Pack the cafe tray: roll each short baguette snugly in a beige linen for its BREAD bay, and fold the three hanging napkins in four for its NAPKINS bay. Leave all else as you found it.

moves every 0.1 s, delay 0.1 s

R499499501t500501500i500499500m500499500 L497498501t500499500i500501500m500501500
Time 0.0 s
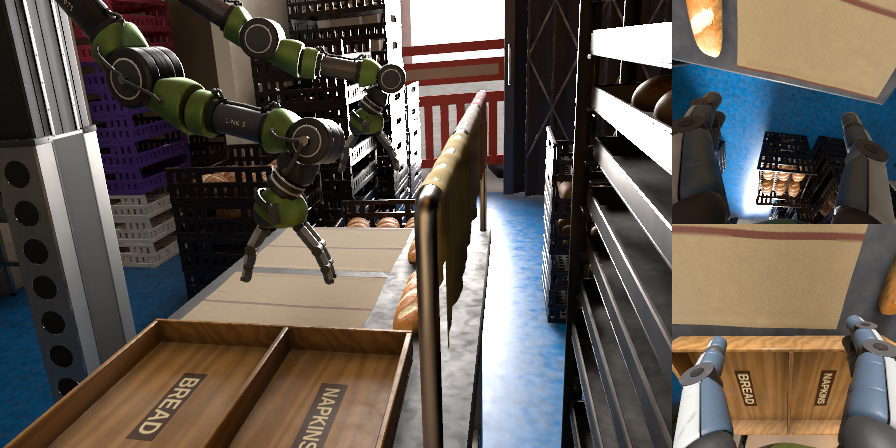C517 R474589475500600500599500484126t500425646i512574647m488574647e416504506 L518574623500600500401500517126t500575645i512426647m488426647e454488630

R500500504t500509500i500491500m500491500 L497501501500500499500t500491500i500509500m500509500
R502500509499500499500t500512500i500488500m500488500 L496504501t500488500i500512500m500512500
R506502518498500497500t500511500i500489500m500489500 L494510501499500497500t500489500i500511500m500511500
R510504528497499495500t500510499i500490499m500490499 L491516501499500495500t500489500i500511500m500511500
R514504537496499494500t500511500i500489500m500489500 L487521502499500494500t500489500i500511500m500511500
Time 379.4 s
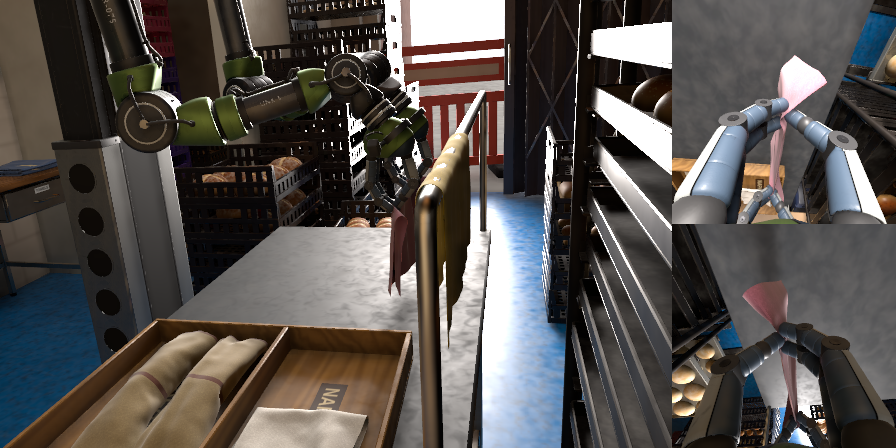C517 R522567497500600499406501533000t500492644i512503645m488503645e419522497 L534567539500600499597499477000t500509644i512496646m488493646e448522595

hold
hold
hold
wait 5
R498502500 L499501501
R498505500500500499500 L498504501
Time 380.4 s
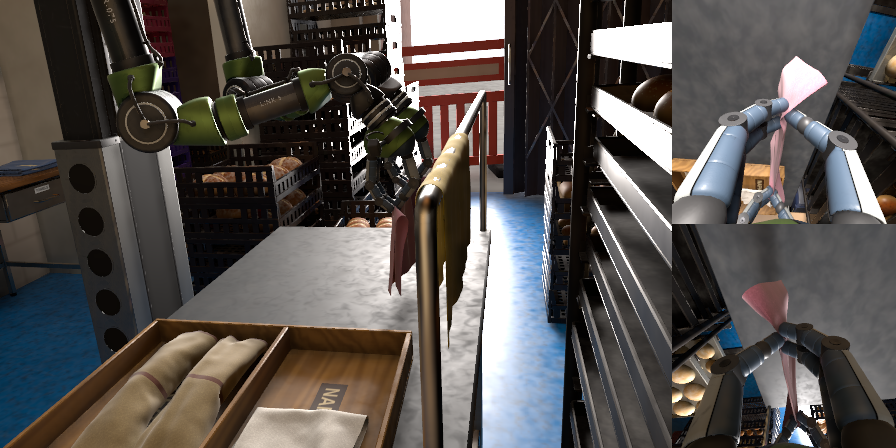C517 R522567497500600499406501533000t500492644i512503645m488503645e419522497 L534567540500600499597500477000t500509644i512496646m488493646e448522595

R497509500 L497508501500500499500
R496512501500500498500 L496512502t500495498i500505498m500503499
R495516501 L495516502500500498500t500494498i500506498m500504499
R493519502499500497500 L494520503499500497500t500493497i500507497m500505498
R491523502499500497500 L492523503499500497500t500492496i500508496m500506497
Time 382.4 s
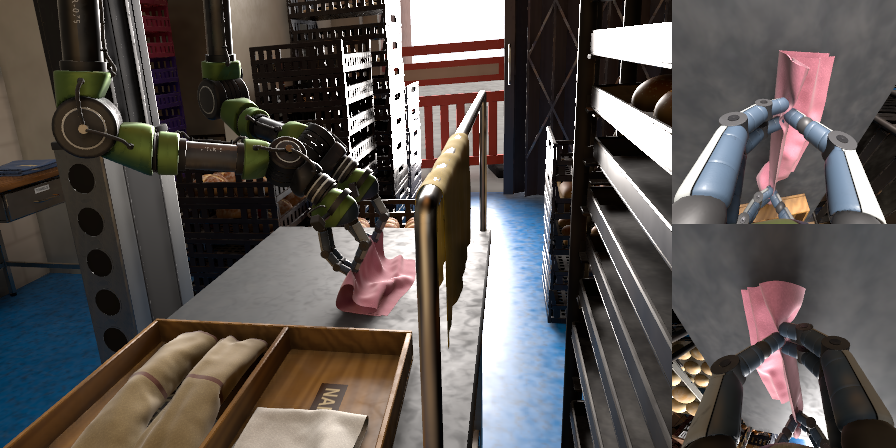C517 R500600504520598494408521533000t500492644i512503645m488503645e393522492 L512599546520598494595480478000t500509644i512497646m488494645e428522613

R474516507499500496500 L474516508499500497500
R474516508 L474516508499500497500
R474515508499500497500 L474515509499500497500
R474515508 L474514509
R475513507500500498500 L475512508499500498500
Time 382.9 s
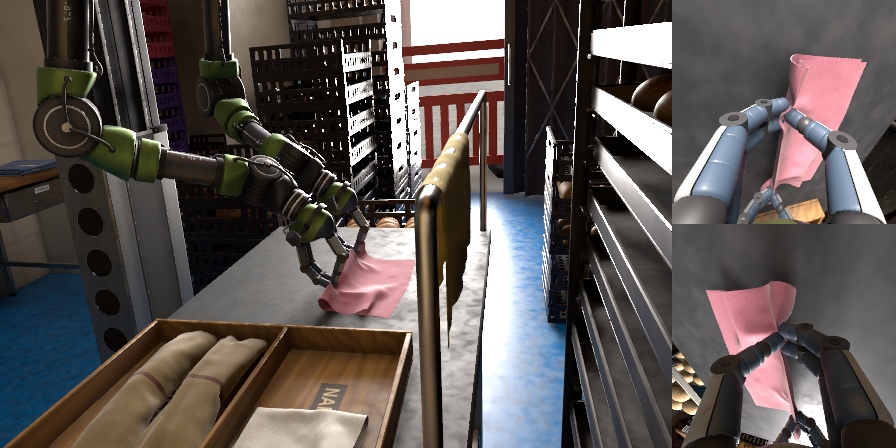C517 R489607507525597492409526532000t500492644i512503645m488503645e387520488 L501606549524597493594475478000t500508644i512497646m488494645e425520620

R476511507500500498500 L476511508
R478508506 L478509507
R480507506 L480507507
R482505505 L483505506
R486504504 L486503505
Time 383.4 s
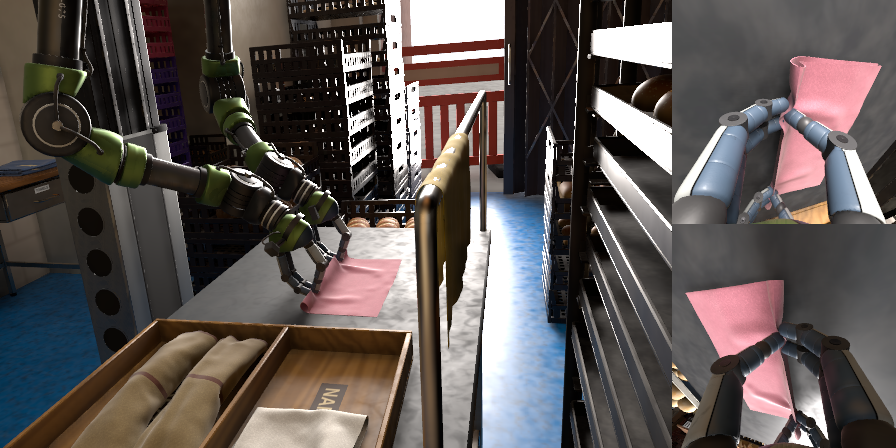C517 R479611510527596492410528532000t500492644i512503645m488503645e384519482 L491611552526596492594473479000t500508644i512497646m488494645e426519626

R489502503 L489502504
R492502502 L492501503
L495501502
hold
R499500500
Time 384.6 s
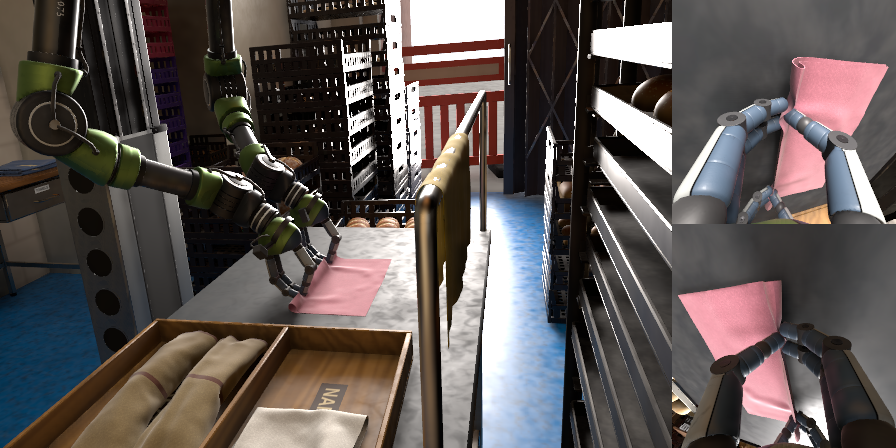C517 R474613511525596493409526532000t500491643i512505645m488505645e383518479 L486612554525597492594474479000t500508644i512495646m488492646e427518629

R493500502501500504500t500489502i500513501m500513501 L494500503501500504500t500512502i500486501m500489501
R493500501502500504500 L493500503501500504500t500506501i500493501m500494501
R493501500502500505500t500498500i500503500m500503500 L494501504502500504500m500498500
R493501500502501505500 L494501505502500505500
R492501499501500505500 L494501506502500505500
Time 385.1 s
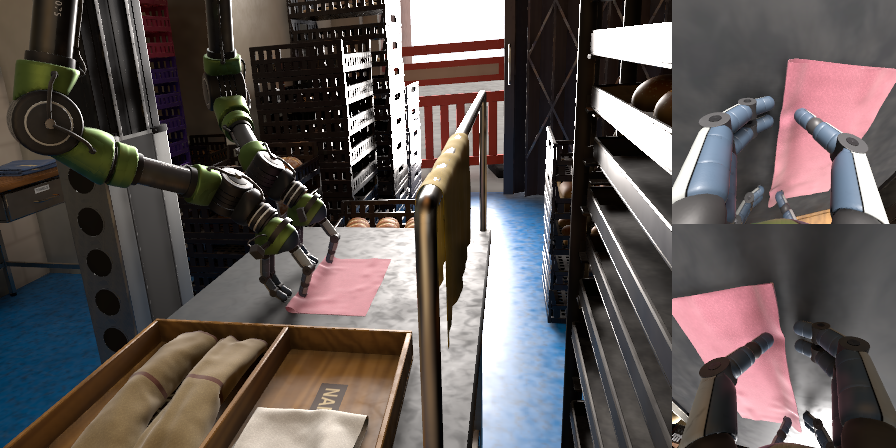C517 R471613512519598494408520533022t500480645i512519646m488519646e382518479 L483613555519598494596480478022t500520646i512481647m488481647e426518630

R491501499501500505500 L493501506501501505500
R490501498502500505500 L493501507501500505500
R490500499502500505500 L493500507501500505500
R490499498501500504500 L493499506502500505500
R491498499501500504500 L493498506502500505500
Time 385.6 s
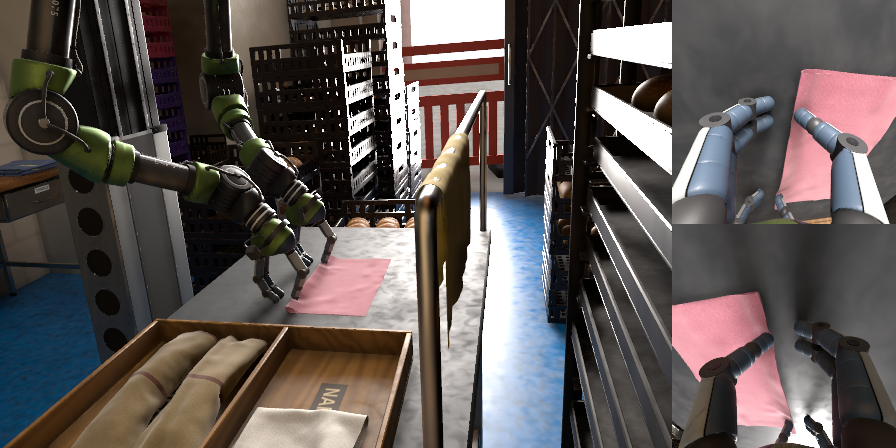C517 R467613511512599497406512533022t500480645i512519647m488519646e380517479 L480613558512599496597488478022t500520646i512481647m488481646e424517631

R492498499501500504500 L494498505501500504500
R493498499501500504500 L495498505501500504500
R494496499501500504500 L496496504501500503500
R496493500501500503500 L497493503501500503500
R497489500501500502500 L497490503
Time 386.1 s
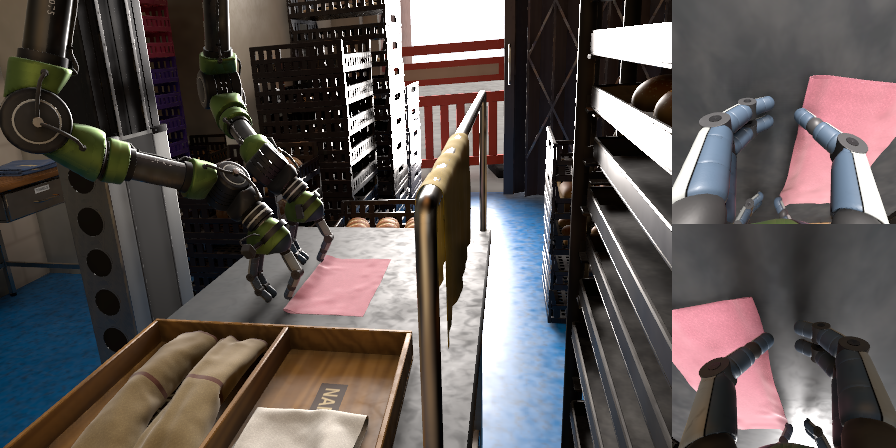C517 R464612510506600498406506533022t500480645i512519647m488519646e379517479 L478612560506600498597494477022t500520646i512481647m488481646e423517632

R498488500501500502500 L498488502501500502500
R498490500 L499490501
hold
hold
hold
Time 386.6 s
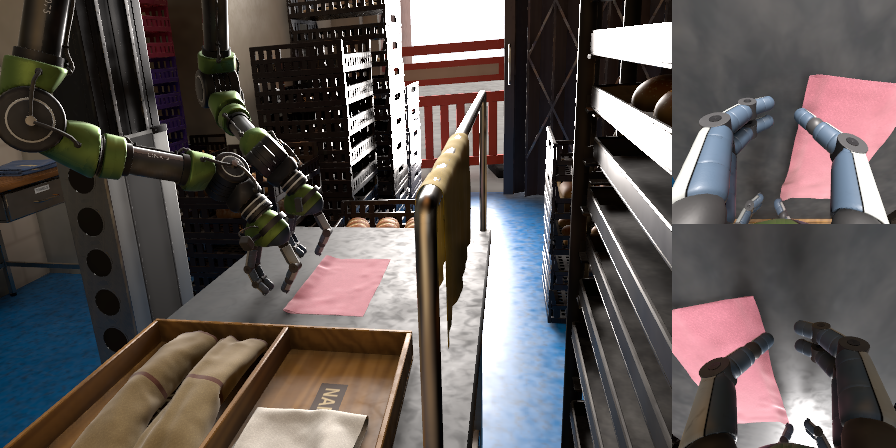C517 R463609510504600499406504533022t500480645i512519647m488519646e377516478 L477608560504600499597496477022t500520646i512481647m488481646e421516633

hold
hold
R501500500
L500500499
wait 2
L500500500
R500500500
hold
Rt500495500i500505500m500505500 Lt500504500i500496500m500496500
R501499500500501500500t500487500i500513500m500513500 L501498502t500512500i500488500m500488500
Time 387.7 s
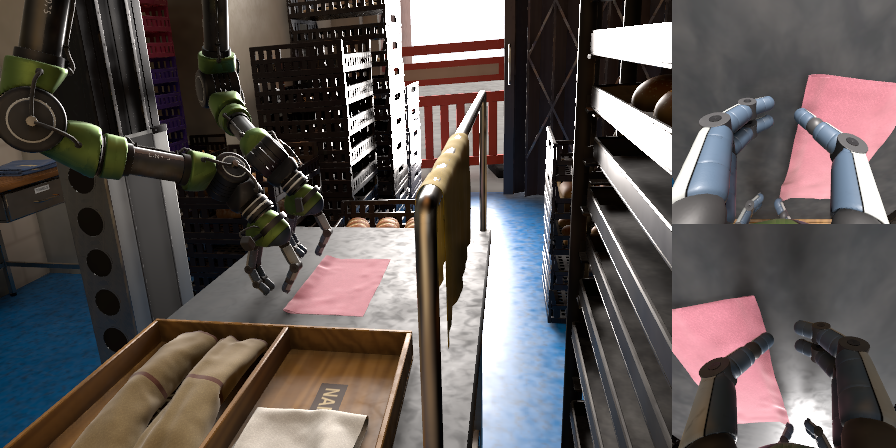C517 R463609510504600499406504533022t500480645i512519647m488519646e377516479 L478608560503600499597496477022t500520646i512481647m488481646e422516633

R502497500500503500500t500479500i500521500m500521500 L503495504
R504495501500506500500t500475500i500525500m500526500 L505491507500499501500
R505493502500508500500t500475500i500526500m500526500 L507488509500498501500
R507491503500511500500 L509486512500497501500
R509489504500513500500 L511486514500497501500
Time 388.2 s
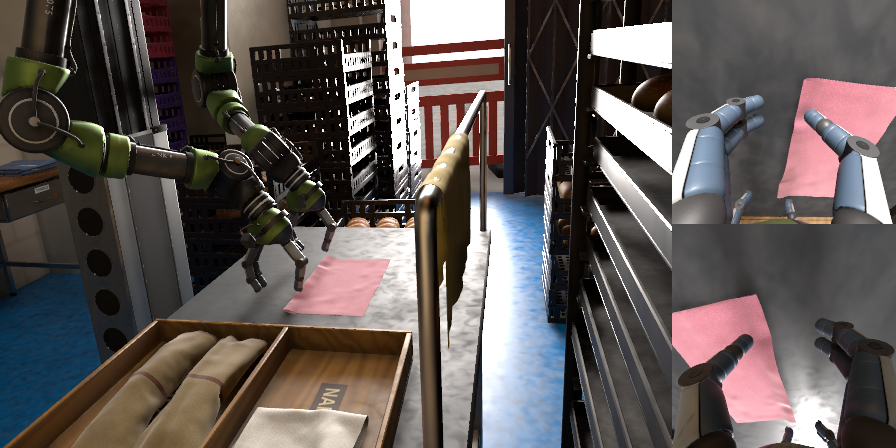C517 R464607511504600499408504539077t500453646i512546647m488546647e378516479 L479606562503600499598497478045t500532646i512470647m488470646e419515633

R511488505501516499500t500496500 L513487515500497501500
R513488505501518499500 L514490516500497500500
R513491505501520500500 L514493517500497500500
R514495506500520500500 L515495517501497500500
R514498507500520501500 L515496517501497500500
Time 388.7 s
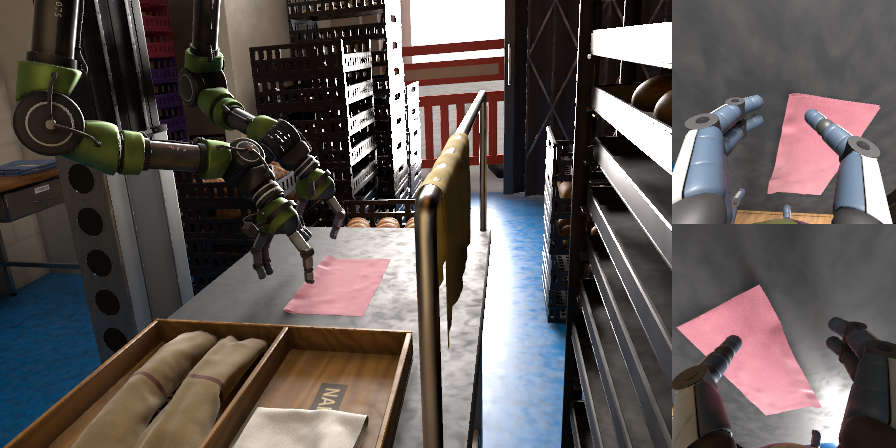C517 R469603513504600499419504559096t500443646i512556647m488556647e383518481 L484601569502600499598498483046t500532646i512469647m488469646e411514631

R515499508500519501500 L516496517501497500500
R515500508501519501500 L517497517500497500500
R515500509501519501500 L518497518500497500500
R515500509500519501500 L518497518500497500500
R515500509500519500500 L518497518500497500500
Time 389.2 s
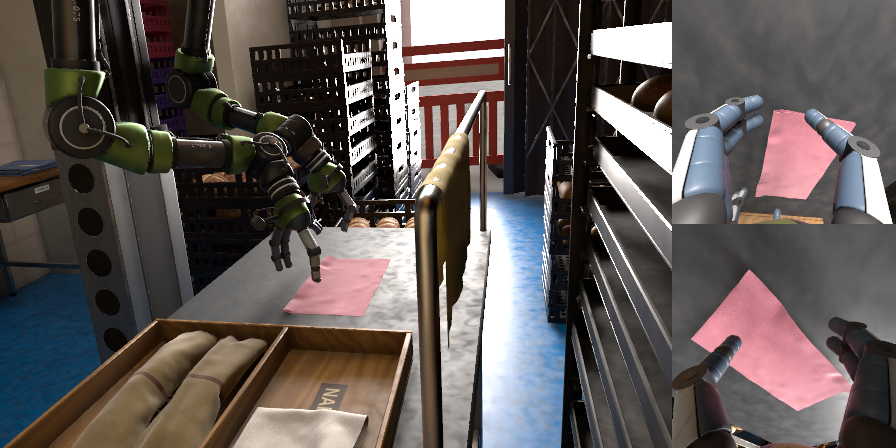C517 R475602516503600499440502580096t500443646i512556647m488556647e393521487 L491600576501600499599499487046t500532646i512469647m488469646e406514624

R515500509500519500500 L518498518500497500500
R515501509501519501500 L518499518501497501500
R515501510501520501500 L516499516
R515501510501520501500 L514499514500498500500
R515501509500519501500 L510499510
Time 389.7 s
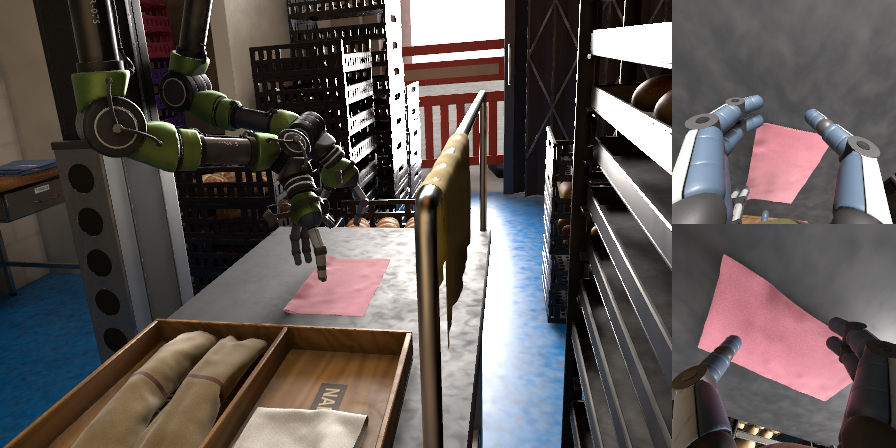C517 R482603520502600499465501594096t500443646i512556647m488556647e404523494 L499599584500600499600500491046t500532646i512469647m488469646e405516615

R515501509500519501500 L507499507500499500500
R514501509500519500500
R513501509501519500500 L501500502
R513502509501519500500
R514504509501518500500
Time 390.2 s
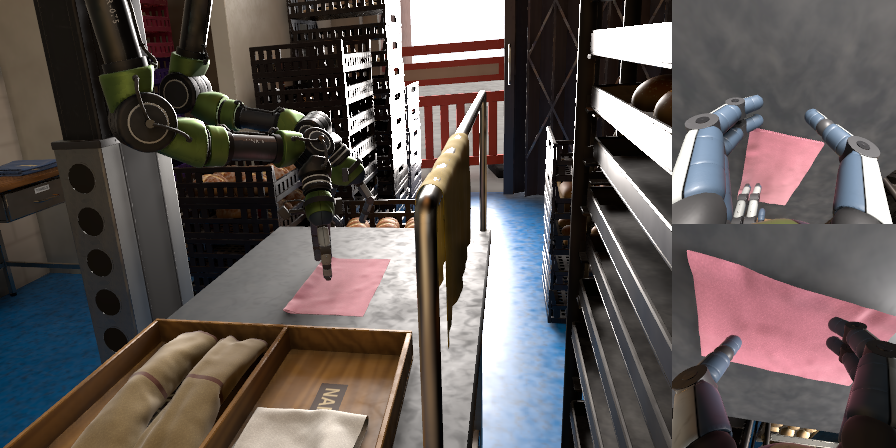C517 R488603524501600499490501599096t500443646i512556647m488556647e415522500 L502599587500600499600500492046t500532646i512469647m488469646e406516612

R514508508500518500500
R513512508500518500500
R510514506500516500500
R507515504500514500500
R503514502
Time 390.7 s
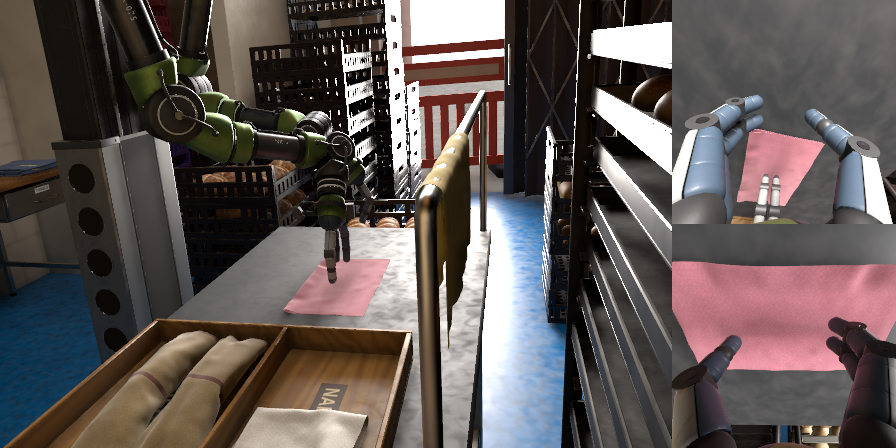C517 R494607528501600500519500598096t500443646i512556647m488556647e426520507 L502599587500600499600500492046t500532646i512469647m488469646e406516612

R501512501
R499510500
R499508500
R498506500
R499504500
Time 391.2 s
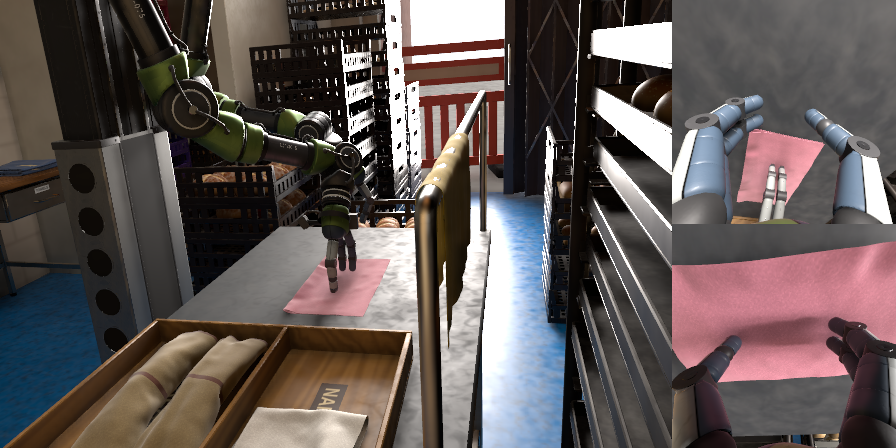C517 R495613528501600499527500596096t500443646i512556647m488556647e431519509 L502599587500600499600500492046t500532646i512469647m488469646e406516612

hold
R499501500
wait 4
L499499499
hold
Rm500501500
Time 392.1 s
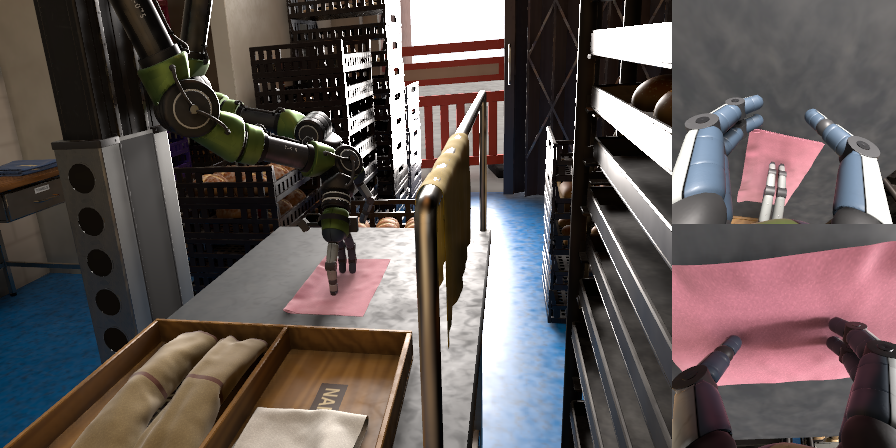C517 R495614529501600500526500596096t500443646i512556647m488556647e431519509 L502599587500600499600500492046t500532646i512469647m488469646e406516612

L498499500
hold
hold
hold
R499500500500499500500
R499500500500497500500
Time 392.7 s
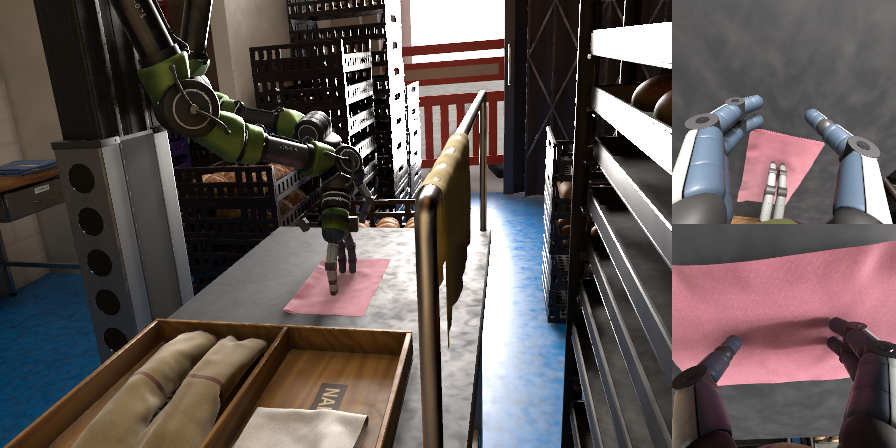C517 R495614529501600500526500596096t500443646i512556647m488556647e431519509 L502599587500600499600500492046t500532646i512469647m488469646e406516612

R498500500500495500500
R498500500499492500500
R498500500499489500500
R497500499499486500500
R497500499500484500500
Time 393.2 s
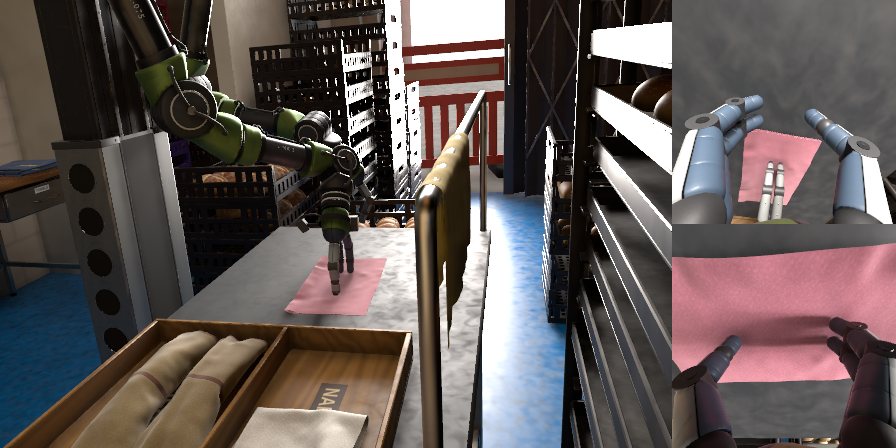C517 R495614529501600500516500599097t500443646i512556647m488556647e430519509 L502599587500600499600500492046t500532646i512469647m488469646e406516612

R497500500500482500500
R497500500500481500500
R497500500499481500500
R497500500499481500500i500499500
R497500500499481500500
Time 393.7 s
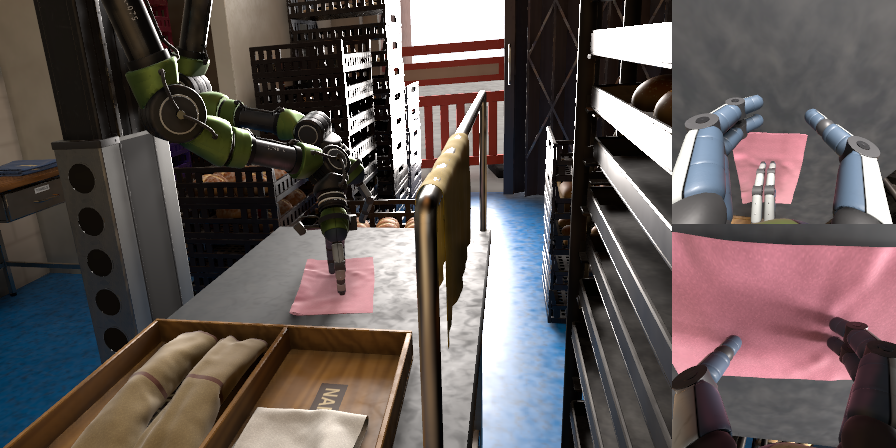C517 R494614529500600500490500599097t500443646i512557647m488556647e426520507 L502599587500600499600500492046t500532646i512469647m488469646e406516612

R497500500500481500500
R498500500500481500500
R497501500500481500500
R497500500500481499500m500499500
R497500500500481499500
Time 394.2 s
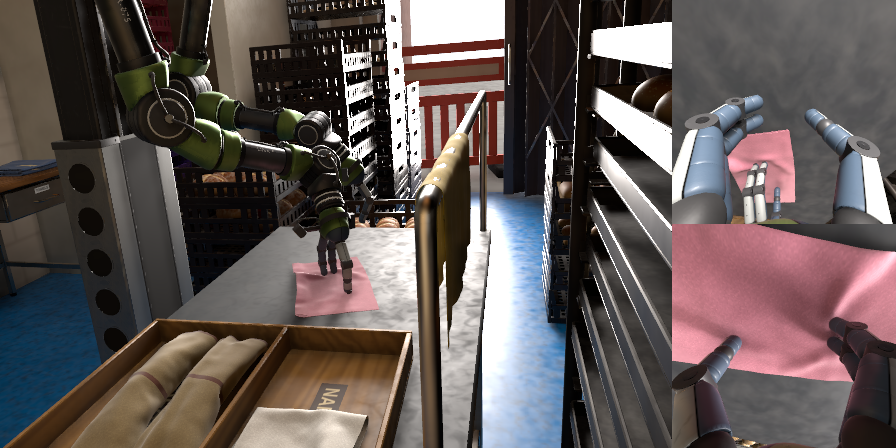C517 R493614529500600500463500593097t500443646i512556647m488556647e421522504 L502599587500600499600500492046t500532646i512469647m488469646e406516612

R497500500499481499500m500500499
R498500501499481500500
R497500501500481500500i500499500
R498500500500481500500
R497500500500480499500m500500501
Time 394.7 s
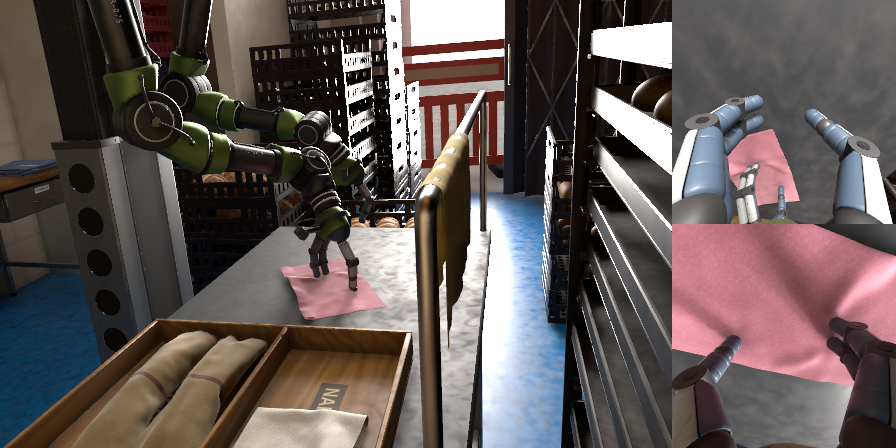C517 R492614529500600500438500579096t500443646i512556646m488556646e416522501 L502599587500600499600500492046t500532646i512469647m488469646e406516612

R497500500500480499500i500499500
R497500500500481499500
R497500500500481500500
R498501500500481500500
R498501500500482500500
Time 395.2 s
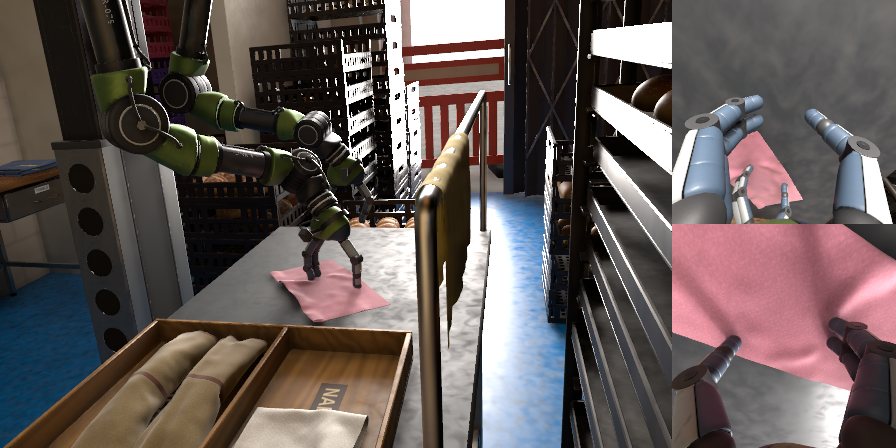C517 R492614529500600500418500558096t500443646i512556646m488556647e411523498 L502599587500600499600500492046t500532646i512469647m488469646e406516612

R498500500500483499500
R497500500500485499500i500501500
R497500500500486499500
R498500500500488500500
R499500500500490500500
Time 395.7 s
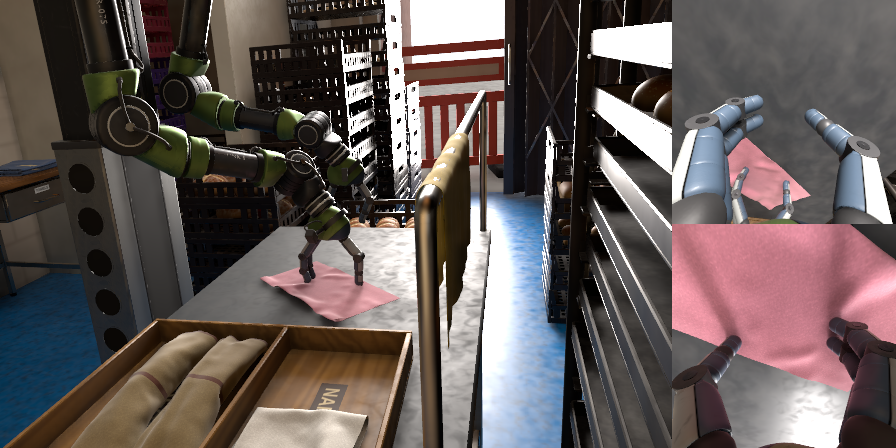C517 R491614529500600500407500537096t500443646i512556646m488556647e407523496 L502599587500600499600500492046t500532646i512469647m488469646e406516612

R499501500500493499500
R499500500500495499500
hold
Ri500499500
hold
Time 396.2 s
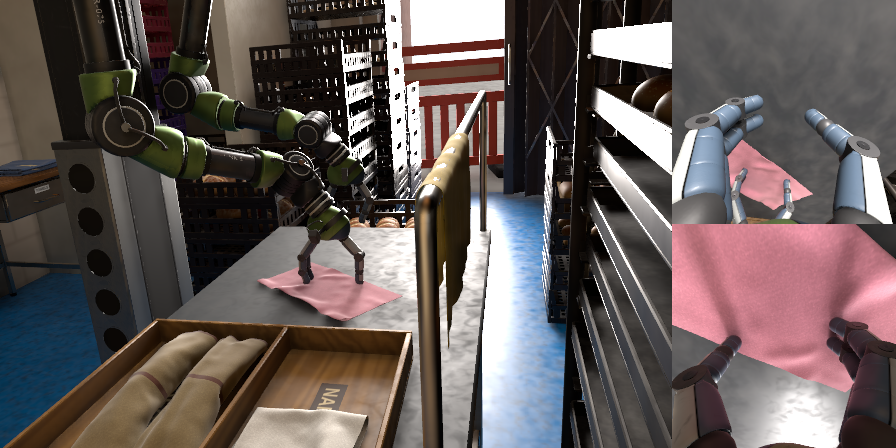C517 R491614530500600500404500529097t500443646i512556646m488556647e406523495 L502599587500600499600500492046t500532646i512469647m488469646e406516612

hold
R499501500
R499501500500500500500
R499502500500500501500
hold
R499502499500498501500
R499502499500496500500m500501500
R498502499500493500500t500501500
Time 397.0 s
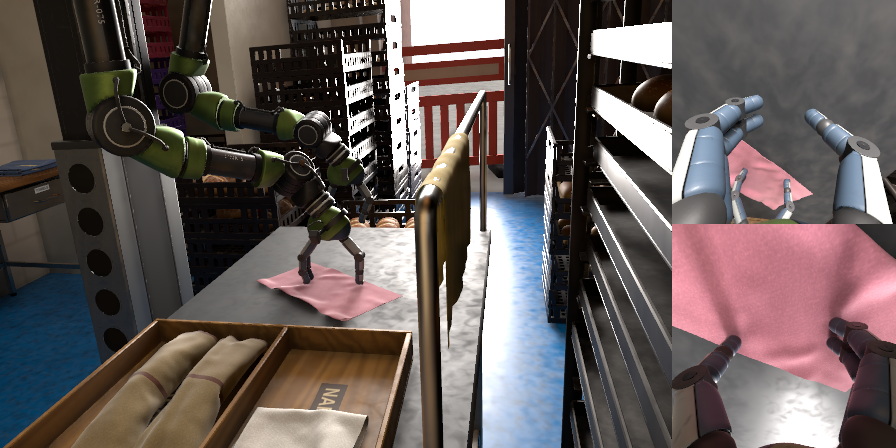C517 R491614530500600500404499528097t500442646i512556646m488556647e406523495 L502599587500600499600500492046t500532646i512469647m488469646e406516612

R498501499500491500500
R497501499499489500500
R497501499500488500500
R497502499500488500500
R497502499500488500500
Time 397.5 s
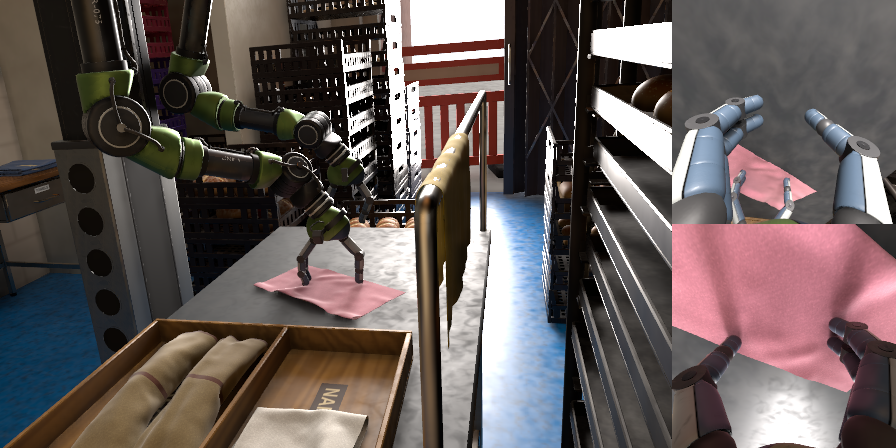C517 R490614529500600500401500515097t500443645i512556646m488556647e404523494 L502599587500600499600500492046t500532646i512469647m488469646e406516612

R497502499500488500500m500499500
R497502499500489500500
R497501499500491500500t500501500
R498501499500493500500
hold
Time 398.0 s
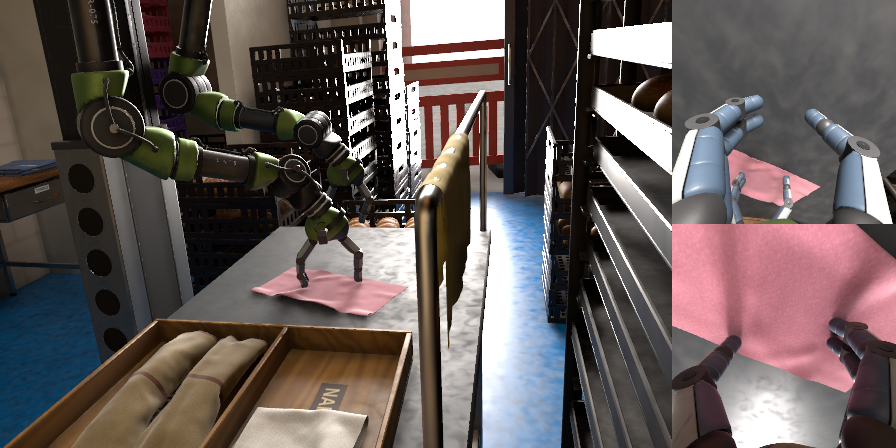C517 R490614529500600500400500499096t500443645i512556646m488556646e402523493 L502599587500600499600500492046t500532646i512469647m488469646e406516612

hold
Ri500500501
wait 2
R499500500500501500500t500509500i500491500m500491500 L500500497
R499498499500502500500t500513500i500489500m500488500 L500500493500501500500
R498494498500503500500t500513500i500489500m500488500 L500500487500502500500
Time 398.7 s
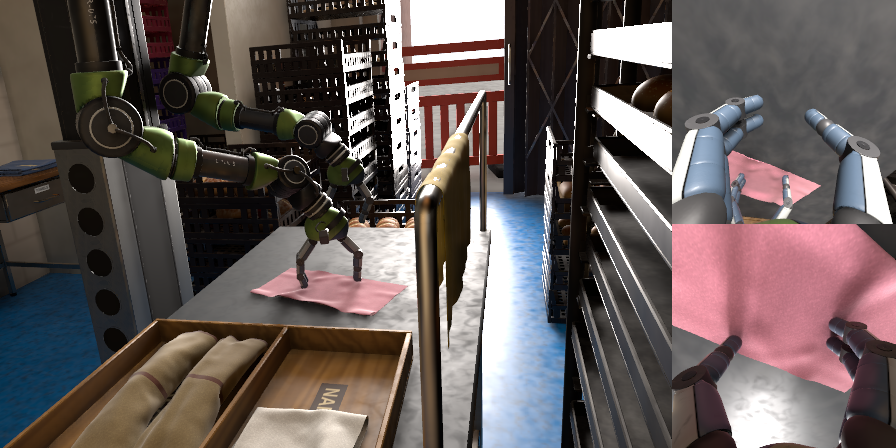C517 R489614529499600500400499496093t500444645i512555647m488554646e402523493 L502599587500600499600500492046t500532646i512469647m488469646e406516612

R498491497500505500500t500512500i500489500m500488500 L499500481500504500500
R498490496500507500500t500512500i500488500m500488500 L499501475500505500500
R498491495500508500500t500511500i500488500m500488500 L498501471500506500500
R497495493500509500500t500505500i500494500m500495500 L499502468500507499500
R496497491500509500500t500504500i500495500m500496500 L498503467500507500500
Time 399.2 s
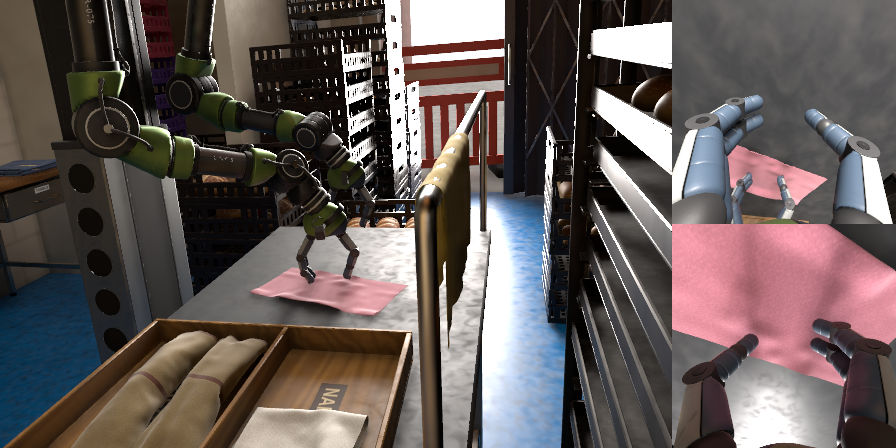C517 R489611528499600500400499504055t500464645i512537647m488535646e400522492 L502599578500600500599500487046t500532646i512469647m488469646e410517615

R495499489500510500500i500498500 L497504466500507500500
R494499488500510500500t500506499i500496499m500496499 L497504466499507500500
R493499487500510500500t500501500i500498500m500499500 L495505467499507500500
R493499486499509500500i500498500 L495504467499507500500
R493499486499509499500 L494505468500507500500
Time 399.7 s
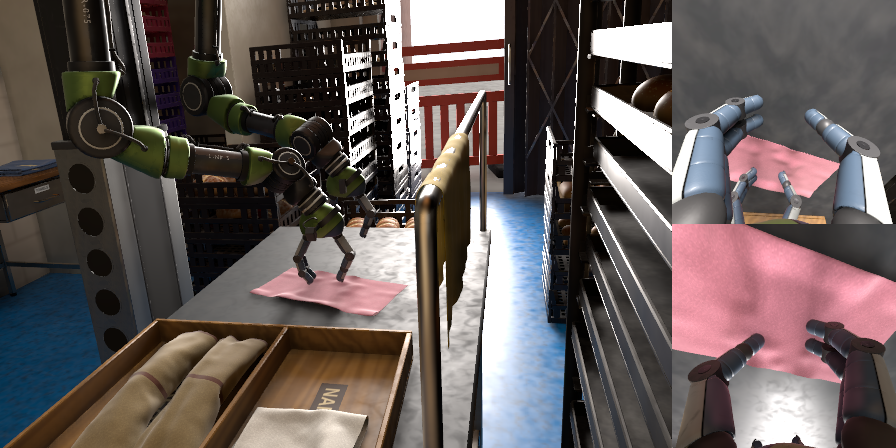C517 R487610523499600500402499518044t500470645i512532646m488531646e398522491 L501601564500600500597500477046t500532646i512469647m488469646e418519617

R492499485500509500500 L494505468500507500500
R492499485500510500500 L493506468500508500500
R492499485500510500500 L493506467500508501500
R493500486500510500500 L492507467500509501500
R493500486500509500500 L492507466499509501500
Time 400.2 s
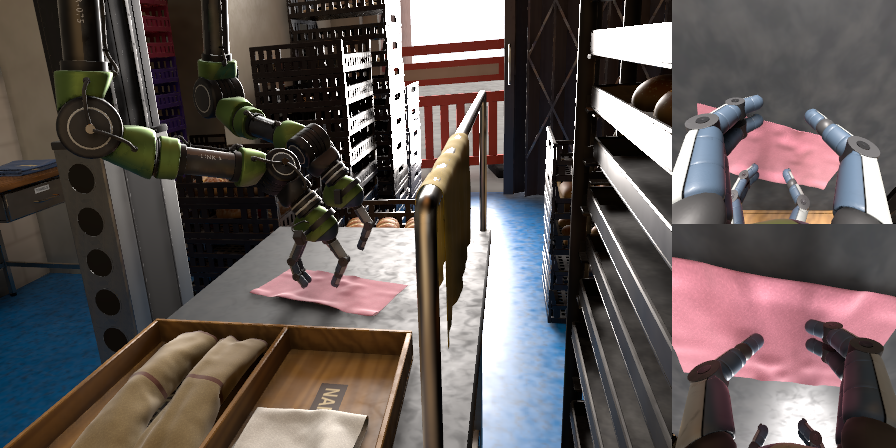C517 R484610517499600500405499532046t500468645i512531647m488532646e394522490 L499604550500600500594500466046t500532646i512469647m488469646e426521615

R494500487500509500500 L491509468499509500500
R494500488499509500500 L492510469499509500500
R495501491499509500500 L492512474500508500500
R496504493500508500500 L493512478500508501500
R497508494500507500500 L494514484500506501500
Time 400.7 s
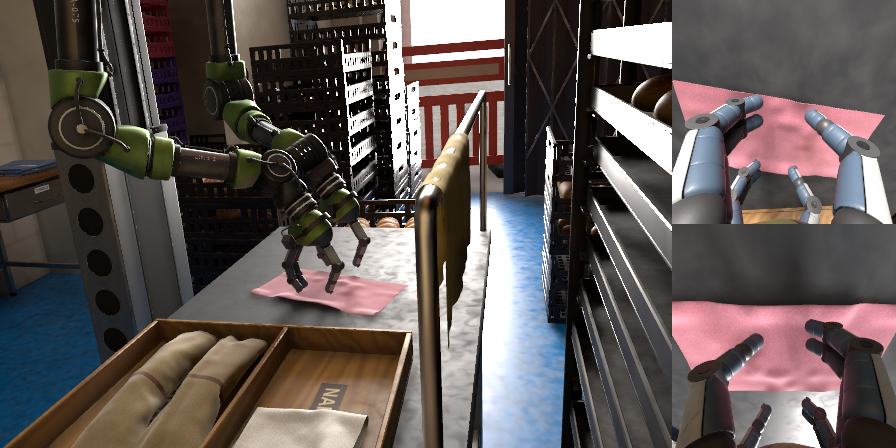C517 R482610511499600500410499544046t500468645i512531647m488532646e392521490 L496608537500600500589500454046t500532646i512469647m488469646e433522610

R498511496500506500500 L496514489
R499510497500505500500 L497513493499503500500
R499507499 L498509495
R499504499 L498505498
hold
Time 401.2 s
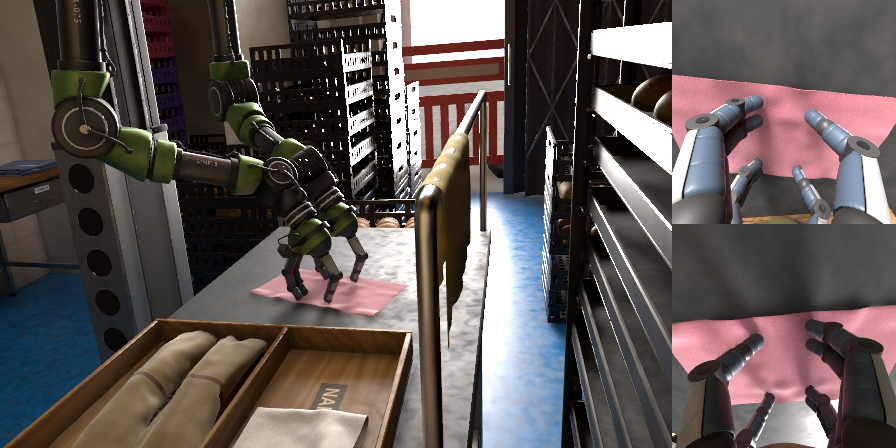C517 R482614509499600501414499552045t500469645i512531647m488532646e393522491 L495613531499600500586501448046t500532646i512469647m488469646e436523606

Rm500499500
R498502500500501500500t500499500
hold
Rt500498501
R499502500
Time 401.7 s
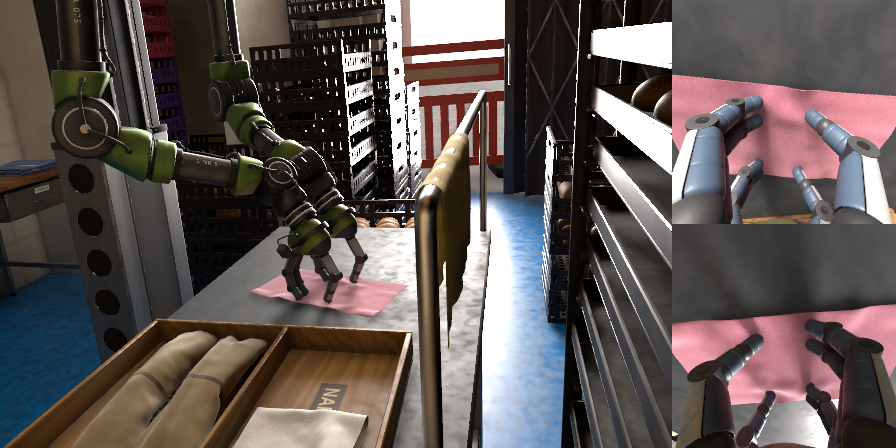C517 R482614509500600501415499553045t500469645i512531647m488531646e393522491 L495614531499600500585501448046t500532646i512469647m488469646e436523606

Rt500507500i500492500m500492500 Lt500491500i500509500m500508500
Rt500512500i500488500m500488500 L500501500t500488500i500512500m500512500
Rm500488500 Lt500491500i500508500m500508500
Rt500503500i500498500m500498500 Lt500496498i500504499
Rt500506498i500495499m500495499 Lt500493498i500506499m500505499
Rt500508498i500494499m500494499 Lt500492497i500507498m500506498
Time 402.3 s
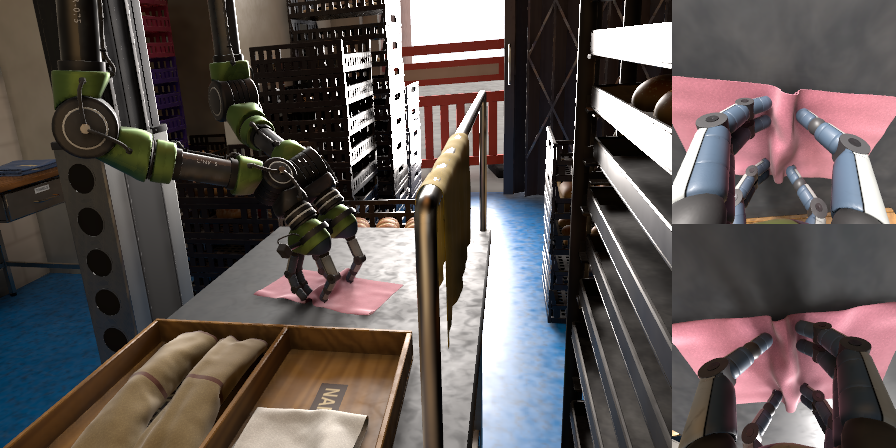C517 R482614509500600500415500553025t500479645i512520646m488520646e393522491 L495614531499600500586501448026t500522645i512479647m488479647e436523606

Rt500507498i500494499m500494499
Ri500496499 Lt500496499m500504499
Rt500503499i500497499m500497499 Lt500498500i500502500
R499501500t500501500i500498500m500498500
Rt500500501i500499501m500500501 L499500500t500498500i500502500m500502500
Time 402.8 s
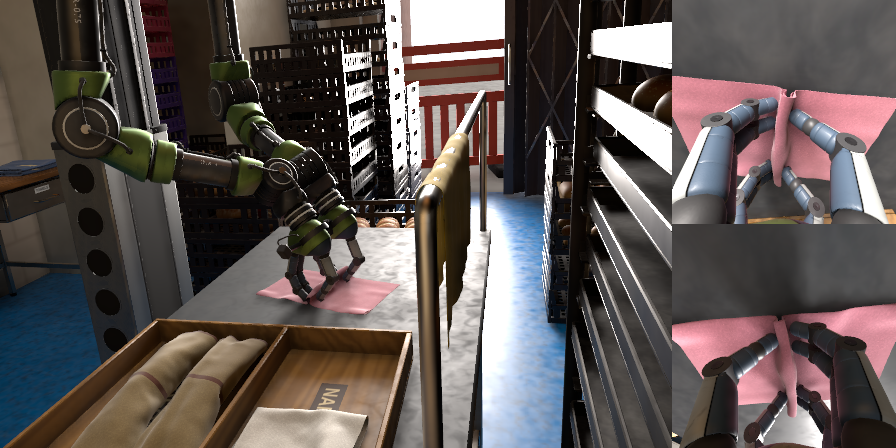C517 R482614509500600501415499553011t500486643i512514645m488514645e394522491 L495614531499600500586501448011t500514643i512486645m488485645e436523606

Rt500499501i500501501 Lt500499500m500501500
Rt500498501 Lt500501501i500500501m500500501
Li500499501m500499501
Rt500498501m500502501 Lt500502501i500498501m500498501
Ri500502501 Lt500502501
Rt500498501
Lt500502501
Rt500498501m500502501
Li500498501
Lt500502501m500499501
Rt500499501m500501501 Lt500501500i500499500
Rt500503499i500498499m500498499 Lt500496499i500503499m500503499
Rt500508497i500494498m500494498 Lt500492497i500506498m500507498
Rt500510496i500492497m500492497 Lt500490496i500508498m500508497
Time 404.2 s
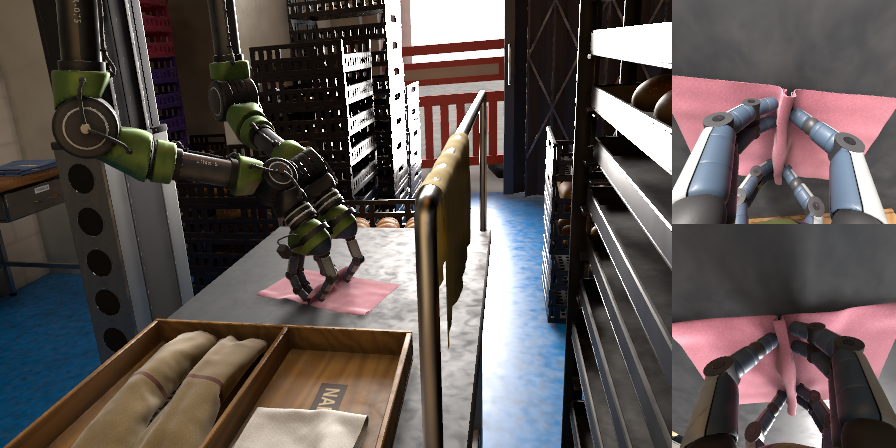C517 R482614509500600501415500553012t500485644i512514646m488514646e394522491 L495614531499600500585501448013t500515644i512485646m488484646e436523606

Lt500492497i500507498m500507498
Rt500505499i500495499 Lt500494498m500505498
Rt500504499m500496499 Li500504499
Ri500495499 Lm500505499
Rt500505498m500496499 Li500505499
Ri500495498
Lt500494498
Li500505498m500505498
Ri500495498m500495498
